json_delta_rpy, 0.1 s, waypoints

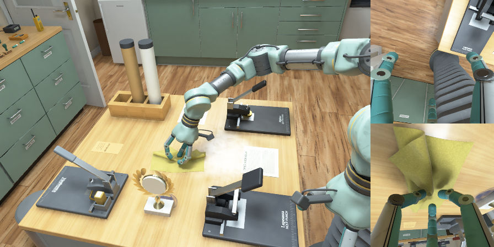R 488 -580 29, 38 -10 -92, 80 53 28, 28, tips 0 -23 147, 19 11 146, -19 11 146. L 453 -10 268, 0 0 -100, 0 -100 0, 142, tips 0 82 147, 71 -41 147, -71 -41 147. Camera 795 100 756, -37 -70 -61, -85 52 -8

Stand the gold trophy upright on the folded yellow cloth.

{"right": {"position": {"x": -3.3, "y": -2.2, "z": 6.1}, "rotation": {"roll": 5.6, "pitch": -0.4, "yaw": 10.5}, "grip": 0.26, "thumb": {"thumb_x": 0.0, "thumb_y": -4.0, "thumb_z": 0.2}, "index": {"index_x": 4.6, "index_y": 2.0, "index_z": 0.2}, "middle": {"middle_x": -3.0, "middle_y": 2.0, "middle_z": 0.0}}, "left": {"position": {"x": -0.4, "y": 0.2, "z": 0.3}, "rotation": {"roll": -0.1, "pitch": -0.1, "yaw": 0.0}}}
